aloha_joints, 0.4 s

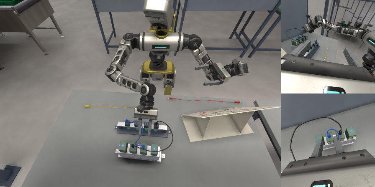R joints 81 15 -69 74 -144 78 57, 667 -66 231, 74 -3 -67, -4 -100 0, 35. L joints 18 39 23 117 -57 86 -37, 365 223 335, 20 -98 -7, -98 -20 -1, 110. Torso joints 466. Base. Camera 885 -36 842, -59 -10 -80, -10 99 -5
[0.315, 0.678, 0.401, 2.038, -1.003, 1.494, -0.646, 1.00, 1.407, 0.260, -1.201, 1.300, -2.519, 1.366, 0.994, 0.31, 0.466, 0.000, 0.000, 0.000]

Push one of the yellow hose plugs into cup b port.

[0.314, 0.678, 0.401, 2.039, -1.003, 1.494, -0.646, 1.00, 1.405, 0.286, -1.178, 1.363, -2.498, 1.403, 1.026, 0.31, 0.466, 0.000, 0.000, 0.000]
